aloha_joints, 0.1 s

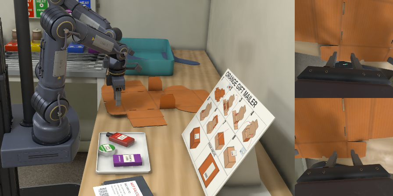R joints -29 8 -3 119 -14 57 34, 333 -99 52, 4 12 -99, 0 -99 -12, 44. L joints -15 11 11 116 -16 61 35, 345 103 53, -1 -11 -99, 0 -99 11, 44. Torso joints 342. Base. Camera 83 -1623 677, 22 90 -37, 97 -23 3
[-0.263, 0.198, 0.190, 2.017, -0.285, 1.066, 0.608, 0.40, -0.506, 0.143, -0.048, 2.085, -0.251, 0.996, 0.599, 0.40, 0.342, 0.000, 0.000, 0.000]

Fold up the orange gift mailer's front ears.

[-0.242, 0.353, 0.161, 1.814, -0.318, 1.196, 0.566, 0.33, -0.563, 0.074, -0.033, 2.181, -0.405, 0.895, 0.754, 0.26, 0.342, 0.000, 0.000, 0.000]
